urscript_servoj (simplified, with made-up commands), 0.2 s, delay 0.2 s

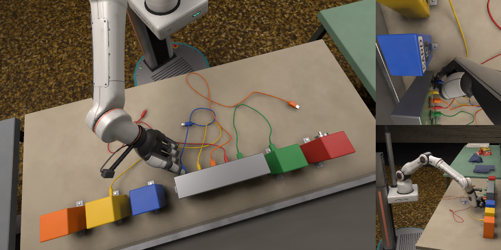R joints 42 51 67 20 67 70, 747 -376 885, 82 47 -34, -30 -16 -94, 0, tips 33 75 169, 32 104 183, 9 62 106, -14 57 94, -30 55 85. Torso joints 479. Base. Camera 815 -380 1510, -29 16 -94, 60 80 -4
servoj([0.7305, 0.8922, 1.1648, 0.3419, 1.1730, 1.2303])
rq_move(255)
set_thumb([0.033, 0.075, 0.169])
set_index([0.032, 0.104, 0.183])
set_middle([0.009, 0.062, 0.106])
set_ring([-0.014, 0.057, 0.094])
set_little([-0.030, 0.055, 0.085])
set_torso([0.479])
set_base([0.000, 0.000, 0.0000])

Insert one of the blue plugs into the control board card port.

servoj([0.7114, 0.8806, 1.1728, 0.3186, 1.1361, 1.2868])
set_thumb([0.041, 0.082, 0.164])
set_index([0.032, 0.093, 0.182])
set_middle([0.009, 0.062, 0.105])
set_little([-0.030, 0.055, 0.084])
set_base([0.000, 0.000, 0.0002])
